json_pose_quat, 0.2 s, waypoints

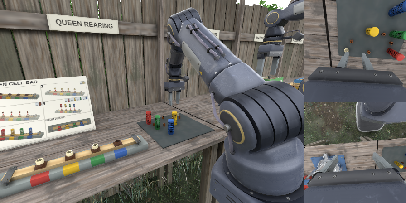R 279 -282 265, 0 0 -100, 0 100 0, 110. L 577 21 96, -1 0 -100, 0 100 0, 40. Base. Camera -71 500 339, 85 -44 -28, -47 -88 -3
{"right": {"position": [0.279, -0.282, 0.265], "rotation": [0.001, 0.000, -1.000, 0.000], "gripper": 0.110}, "left": {"position": [0.577, 0.021, 0.096], "rotation": [0.005, 0.000, -1.000, -0.002], "gripper": 0.040}, "base": [0.000, 0.000, 0.000]}

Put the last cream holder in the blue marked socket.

{"left": {"position": [0.589, -0.014, 0.073], "rotation": [0.003, 0.000, -1.000, 0.000]}}
